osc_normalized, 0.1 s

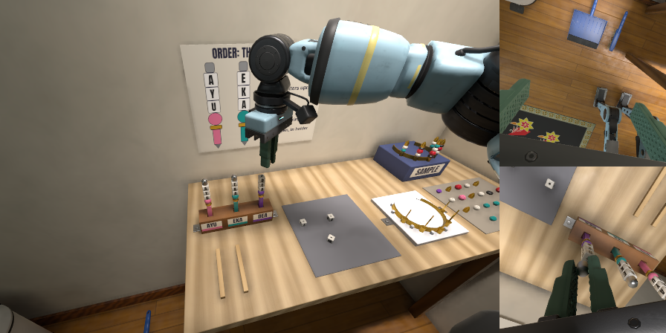R 572 -185 206, -1 0 -100, -57 82 0, 13. L 489 382 245, 0 0 -100, 0 -100 0, 110. Base. Head -18 36. Camera 222 -26 465, 77 -25 -59, -31 -95 0

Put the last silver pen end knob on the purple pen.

[0.010, 0.011, -0.015, -0.004, 0.004, 0.011, 0.85, 0.000, 0.000, 0.000, 0.000, 0.000, 0.000, -1.00, 0.000, 0.000, 0.000, 0.000, 0.000]
